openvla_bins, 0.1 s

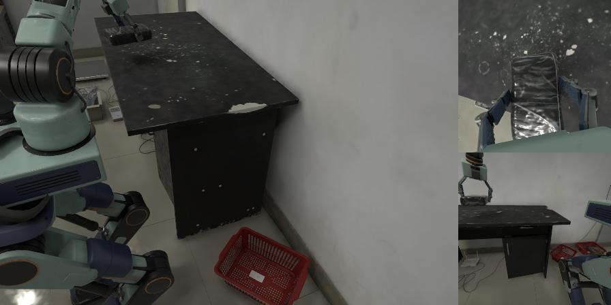R -421 -515 1317, 14 44 89, 73 56 -39, 115. Camera 1283, 5 -78 -63

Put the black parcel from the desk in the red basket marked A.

128 128 128 128 128 128 195
